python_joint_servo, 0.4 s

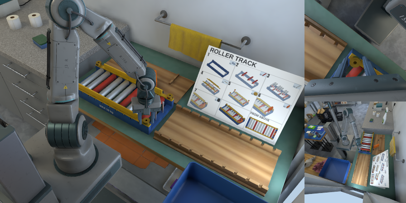R joints -34 21 -63 140 34 35 82, 348 -119 81, 0 0 -100, -66 75 0, 40. Torso joints 475. Base. Camera -247 -539 912, 59 39 -70, 56 -83 1
arm.servo_j([-0.593, 0.373, -1.097, 2.443, 0.594, 0.608, 1.435])
arm.gripper.move(0.040)
torso.move(0.475)
base.move(0.000, 0.000, 0.000)

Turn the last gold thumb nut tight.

arm.servo_j([-0.371, 0.269, -0.829, 2.446, 0.384, 0.539, 0.654])
